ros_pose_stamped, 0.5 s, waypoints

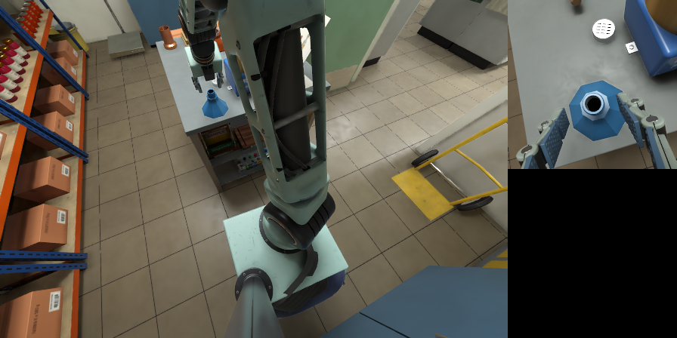R 605 71 935, 48 0 -88, 1 -100 1, 66. Base. Head -20 62. Camera -20 113 1368, 44 -16 -88, -34 -94 0
pose: {position: {x: 0.6052, y: 0.0708, z: 0.9350}, orientation: {x: 0.969, y: 0.006, z: 0.248, w: 0.003}}
gripper: {position: 0.0662}
base: {forward: 0.0000, left: 0.0000, turn_left: 0.000}
head: {pan: -0.349, tilt: 1.083}

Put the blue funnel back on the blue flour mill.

pose: {position: {x: 0.5912, y: 0.0727, z: 0.9300}, orientation: {x: 0.911, y: 0.005, z: 0.411, w: 0.002}}
base: {forward: 0.0002, left: 0.0000, turn_left: 0.000}
head: {pan: -0.348, tilt: 1.082}
